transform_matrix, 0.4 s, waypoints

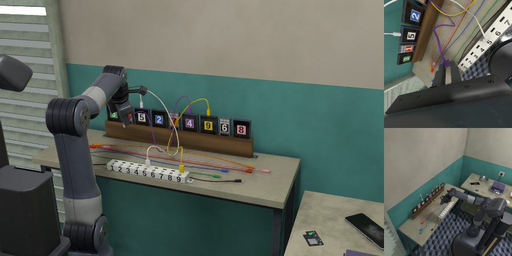R 485 77 1041, 46 14 -88, -58 -70 -41, 15. Base. Camera -868 -686 1639, 87 32 -38, 34 -94 -2
matrix: 0.673 -0.582 0.456 0.485 -0.699 -0.702 0.135 0.077 0.242 -0.410 -0.880 1.041; gripper: 0.015
base: 0.000 0.000 0.000

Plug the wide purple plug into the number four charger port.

matrix: 0.735 -0.423 0.530 0.468 -0.510 -0.860 0.021 0.048 0.447 -0.286 -0.848 1.027; gripper: 0.000
